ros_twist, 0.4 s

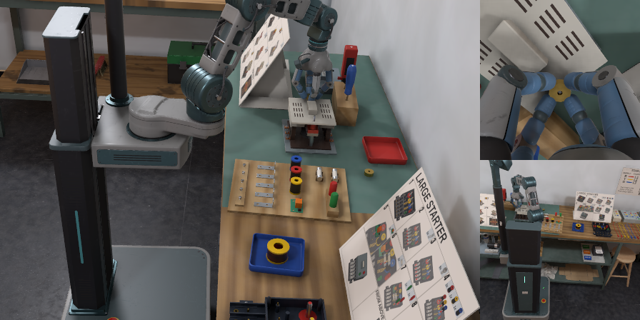R 553 157 125, -1 0 -100, -3 100 0, 22, tips 0 -21 157, 20 0 157, 0 21 157, -21 0 157. Base. Camera 216 -1570 1017, 6 83 -55, 100 -3 6

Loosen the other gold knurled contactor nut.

twist: {linear: {x: -0.001, y: -0.001, z: 0.000}, angular: {x: 0.03, y: 0.00, z: 2.04}}
gripper: {position: 0.007}
thumb: {thumb_x: 0.000, thumb_y: 0.000, thumb_z: 0.000}
index: {index_x: 0.000, index_y: 0.000, index_z: 0.000}
middle: {middle_x: 0.000, middle_y: 0.000, middle_z: 0.000}
ring: {ring_x: 0.000, ring_y: 0.000, ring_z: 0.000}
cmd_vel: {linear: {x: 0.000, y: 0.000}, angular: {z: 0.000}}
